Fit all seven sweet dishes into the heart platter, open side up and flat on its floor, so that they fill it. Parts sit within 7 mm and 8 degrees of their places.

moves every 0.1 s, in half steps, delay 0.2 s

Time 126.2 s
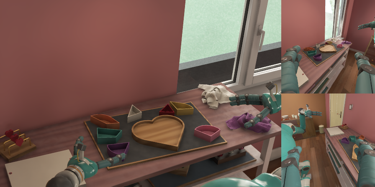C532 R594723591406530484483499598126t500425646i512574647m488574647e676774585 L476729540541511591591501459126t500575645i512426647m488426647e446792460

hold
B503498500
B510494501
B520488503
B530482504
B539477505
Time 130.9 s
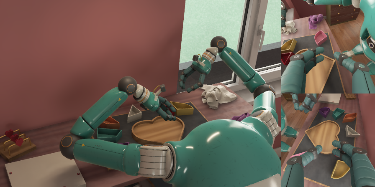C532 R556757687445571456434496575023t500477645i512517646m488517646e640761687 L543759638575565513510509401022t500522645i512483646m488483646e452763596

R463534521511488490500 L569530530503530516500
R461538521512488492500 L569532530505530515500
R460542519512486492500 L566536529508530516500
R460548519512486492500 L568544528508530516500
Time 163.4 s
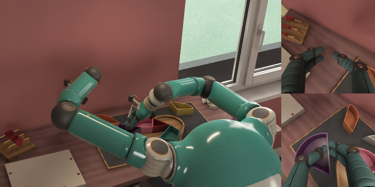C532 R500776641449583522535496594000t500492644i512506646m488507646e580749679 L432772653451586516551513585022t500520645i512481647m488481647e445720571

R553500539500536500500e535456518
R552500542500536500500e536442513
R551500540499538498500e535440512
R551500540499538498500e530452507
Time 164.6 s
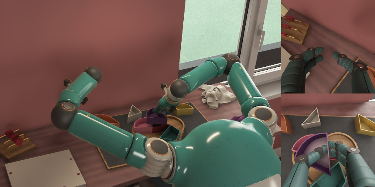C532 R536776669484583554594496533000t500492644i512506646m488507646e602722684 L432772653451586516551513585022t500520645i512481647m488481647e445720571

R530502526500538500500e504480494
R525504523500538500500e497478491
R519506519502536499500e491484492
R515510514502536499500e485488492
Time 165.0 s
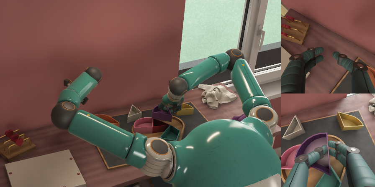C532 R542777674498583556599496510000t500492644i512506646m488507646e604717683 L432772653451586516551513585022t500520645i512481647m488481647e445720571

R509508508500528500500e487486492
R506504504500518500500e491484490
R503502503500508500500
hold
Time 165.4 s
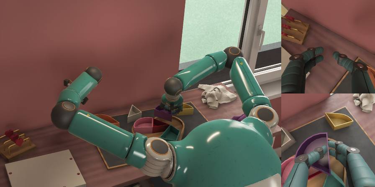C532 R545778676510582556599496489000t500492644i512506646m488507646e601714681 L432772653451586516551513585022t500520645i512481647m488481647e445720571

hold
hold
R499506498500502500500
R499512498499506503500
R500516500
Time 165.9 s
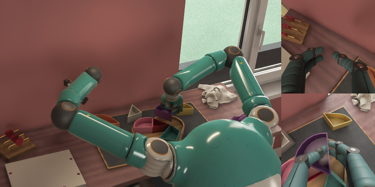C532 R545779676511582556599496487000t500492644i512506646m488507646e601714681 L432772653451586516551513585022t500520645i512481647m488481647e445720571

R500518500
R499518496
R498516494
R496516495
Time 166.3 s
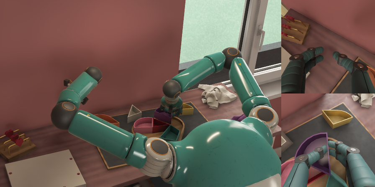C532 R545783676511583555599497485000t500492644i512506646m488507646e600717682 L432772653451586516551513585022t500520645i512481647m488481647e445720571

R497516497
R499516498
R500514500
R500512500
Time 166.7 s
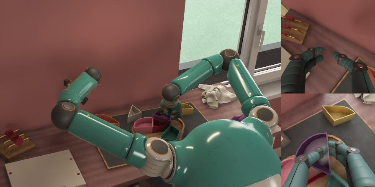C532 R544786675511583555599497485000t500492644i512506646m488507646e598719682 L432772653451586516551513585022t500520645i512481647m488481647e445720571

R498512501
R498512501
R500510500
hold
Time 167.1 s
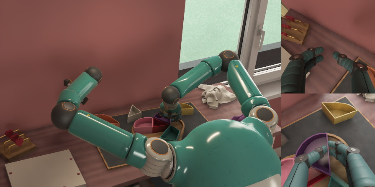C532 R544789675511583555599497485000t500492644i512506646m488507646e598720682 L432772653451586516551513585022t500520645i512481647m488481647e445720571

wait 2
Rt500512494i500490496m500490496
Rt500499500i500499500m500499500
Rt500499500i500501500m500501500
Rt500498500i500503500m500503500
Rt500499499
hold
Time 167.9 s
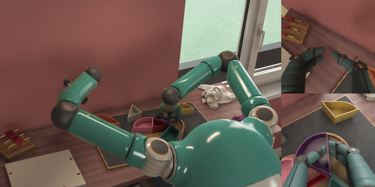C532 R544789675511583555599497485002t500490645i512508646m488509646e598720682 L432772653451586516551513585022t500520645i512481647m488481647e445720571

hold
Ri500502500m500501500
R500496500t500492501i500509500m500509500
R500488500t500491501i500509500
R500472500
R500456500i500504500
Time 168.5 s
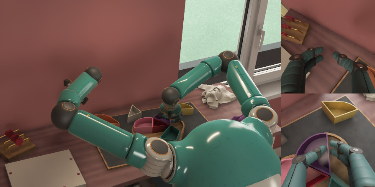C532 R544788675511583555599497485014t500484645i512515646m488515646e598720682 L432772653451586516551513585022t500520645i512481647m488481647e445720571

R497450503500498500500
R492454507499494498500
R481466513499484498500e508478493
R468478517497474499500
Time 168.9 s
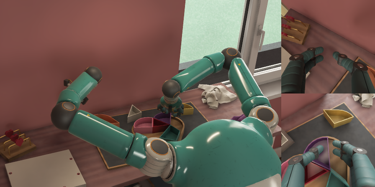C532 R543778676509583555599496489021t500480645i512519646m488519646e600715681 L432772653451586516551513585022t500520645i512481647m488481647e445720571

R454488526498468501500
R442496534496464501500
R433502539496464499500
R431504540497464499500
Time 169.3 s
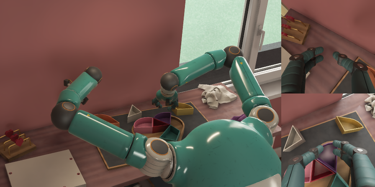C532 R534776681498584554599496510021t500480645i512519646m488519646e601715681 L432772653451586516551513585022t500520645i512481647m488481647e445720571

R432510537497464499500
R432518537497464499500
R438524535497464499500
R447526530497464499500
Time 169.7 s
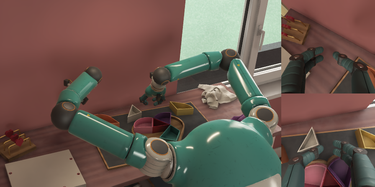C532 R518778690486586549593495535021t500480645i512519646m488519646e598720682 L432772653451586516551513585022t500520645i512481647m488481647e445720571

R461520523500470500500
R475514514500478500500
R487508506500488500500
Re502496499
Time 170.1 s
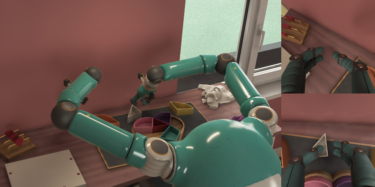C532 R509782695476586544583495555021t500480645i512519646m488519646e596724683 L432772653451586516551513585022t500520645i512481647m488481647e445720571

R500500500500498500500
R500498500
hold
hold
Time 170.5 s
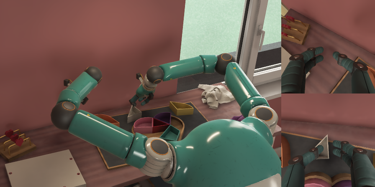C532 R509783695475587544582495557021t500480645i512519646m488519646e596724683 L432772653451586516551513585022t500520645i512481647m488481647e445720571

R501508502
R501518502498500501500
R501526502
R499530503t500503500i500496500m500496500
R498532501t500504500
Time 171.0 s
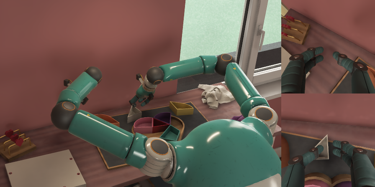C532 R509785695475587543582495557021t500480645i512519646m488519646e596726683 L432772653451586516551513585022t500520645i512481647m488481647e445720571

R500530500t500504500i500496500m500496500
R502524499501500502500t500504500i500495500m500496500
R500516500t500504500m500496500
R500508500t500504500i500495500m500496500
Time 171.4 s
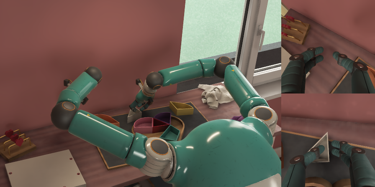C532 R509792695475587543582495557014t500484645i512515646m488515646e595729684 L432772653451586516551513585022t500520645i512481647m488481647e445720571

Rt500504500i500495500m500495500
Rt500504500i500495500m500495500
Rt500504500i500495500m500495500
Rt500504500i500495500m500495500
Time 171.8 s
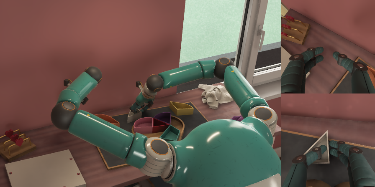C532 R509793695474587543582496557004t500489645i512510647m488510646e595730684 L432772653451586516551513585022t500520645i512481647m488481647e445720571

Rt500503499i500497499m500497499
Rt500513493i500490495m500490495
Rt500522487i500483491m500484491
R500498500t500524485i500482490m500482490
R500490500t500524486i500481490m500481490
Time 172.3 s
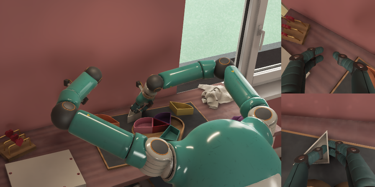C532 R509793695474587543582496557000t500492645i512506646m488506646e595730684 L432772653451586516551513585022t500520645i512481647m488481647e445720571

R500476500500502500500
R500454500500506500500
R499438498500512500500
R501438496500524500500
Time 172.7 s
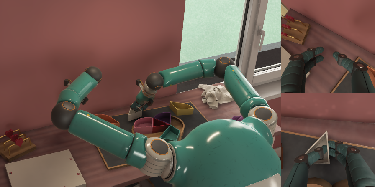C532 R509788695475587544583496556000t500492644i512506646m488506646e595727683 L432772653451586516551513585022t500520645i512481647m488481647e445720571

R500450494500534500500
R500466494499538498500e467472477
R499478492500538500500
R501490489500540500500
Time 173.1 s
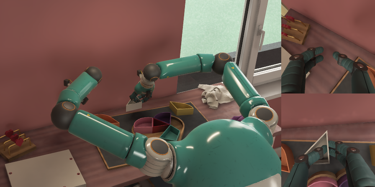C532 R509777694486587548593496536000t500492644i512506646m488506646e590721680 L432772653451586516551513585022t500520645i512481647m488481647e445720571

R503498489500540500500
R502500487500538500500
R502500487500538500500
R503500484500538500500
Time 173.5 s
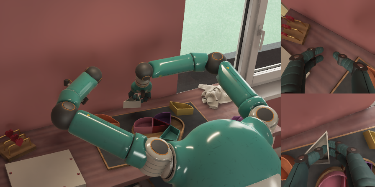C532 R510776692500587550600496507000t500492644i512506646m488506646e583720675 L432772653451586516551513585022t500520645i512481647m488481647e445720571

R505500484500538500500
R504500482500538500500
R504500482500540500500
R506502479499540498500
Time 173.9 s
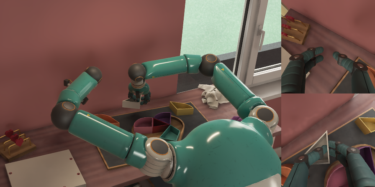C532 R511776688516587548597496475000t500492644i512506646m488506646e576720671 L432772653451586516551513585022t500520645i512481647m488481647e445720571

R507502477499538498500e473494475
R506500475500538500500e477486474
R506498475500538500500e480492477
R506500475500538500500e479490475
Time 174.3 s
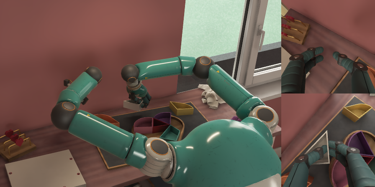C532 R512776683528586542587496451000t500492644i512506646m488506646e570720666 L432772653451586516551513585022t500520645i512481647m488481647e445720571

R507500477500538500500e482492478
R507498477500538500500e484498482
R508500474500538500500e484500484
R509500476500538500500e486494484
